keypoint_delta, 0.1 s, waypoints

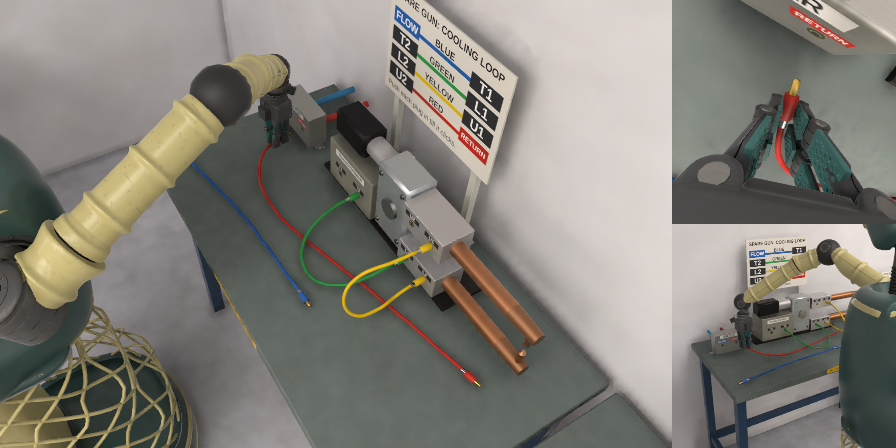R -157 1255 1342, -2 100 -1, 64 0 -77, 14. Camera 1321, 1 78 63, 100 -1 0

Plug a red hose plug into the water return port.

R512499507514500492491500511
